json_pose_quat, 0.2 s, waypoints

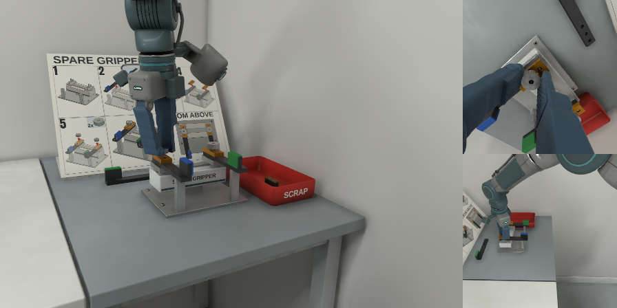R 666 -350 102, 8 -9 -99, 65 -75 12, 24. Base. Camera -23 -195 280, 89 -38 -26, -39 -92 3
{"arm": {"position": [0.666, -0.350, 0.102], "rotation": [0.058, 0.934, 0.352, 0.024], "gripper": 0.024}, "base": [0.000, 0.000, 0.000]}

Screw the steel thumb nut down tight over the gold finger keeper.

{"arm": {"position": [0.657, -0.353, 0.103], "rotation": [0.061, 0.995, -0.084, -0.003], "gripper": 0.000}}
